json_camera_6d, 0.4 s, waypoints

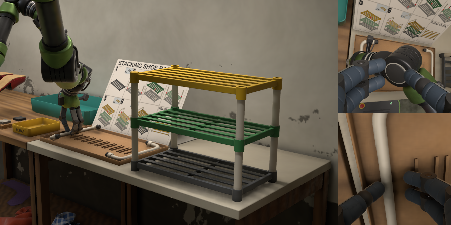R -370 65 2003, 3 97 23, 75 13 -65, 23, tips 0 -21 146, 12 19 146, -12 19 146. L -382 -243 1908, 54 78 31, 69 -19 -70, 21, tips 0 20 146, 12 -19 146, -12 -19 147. Base. Camera 541, 1 -97 -22
{"right": {"position": [-0.370, 0.065, 2.003], "rotation": [0.665, -0.188, 0.723, 0.746, 0.128, -0.653], "gripper": 0.023, "thumb": [0.000, -0.021, 0.146], "index": [0.012, 0.019, 0.146], "middle": [-0.012, 0.019, 0.146]}, "left": {"position": [-0.382, -0.243, 1.908], "rotation": [0.490, -0.591, 0.641, 0.687, -0.191, -0.701], "gripper": 0.021, "thumb": [0.000, 0.020, 0.146], "index": [0.012, -0.019, 0.146], "middle": [-0.012, -0.019, 0.147]}, "base": [0.000, 0.000, 0.000]}

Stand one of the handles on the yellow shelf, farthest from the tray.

{"right": {"position": [-0.372, 0.073, 2.006], "rotation": [0.664, -0.188, 0.723, 0.747, 0.126, -0.653], "gripper": 0.022, "thumb": [0.000, -0.020, 0.146], "index": [0.012, 0.019, 0.146], "middle": [-0.012, 0.019, 0.146]}, "left": {"position": [-0.382, -0.243, 1.908], "rotation": [0.491, -0.590, 0.640, 0.686, -0.191, -0.702], "gripper": 0.021, "thumb": [0.000, 0.020, 0.146], "index": [0.012, -0.019, 0.147], "middle": [-0.012, -0.018, 0.146]}, "base": [0.000, 0.000, 0.000]}
